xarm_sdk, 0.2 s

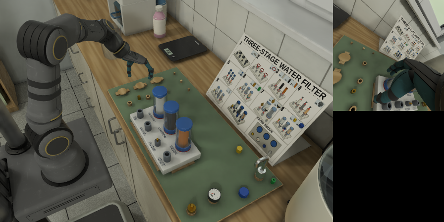R 416 204 167, 0 -1 -100, 85 -52 0, 65, tips 12 1 105, 18 78 106, 3 78 106. Base. Camera 133 -571 822, 31 61 -72, 89 -46 -1
arm.set_servo_cartesian([416.1, 203.9, 167.3, 179.9, 0.3, 58.5])
arm.set_gripper_position(681)
arm.move_thumb(12.3, 0.8, 104.6)
arm.move_index(17.9, 77.9, 105.6)
arm.move_middle(3.3, 78.0, 105.7)
base.move(0.0, 0.0, 0.0)

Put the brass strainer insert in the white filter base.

arm.set_servo_cartesian([414.1, 228.4, 120.7, 180.0, -0.2, 68.1])
arm.set_gripper_position(687)
arm.move_thumb(12.1, 0.8, 104.6)
arm.move_index(18.3, 78.3, 105.5)
arm.move_middle(3.8, 78.8, 105.7)
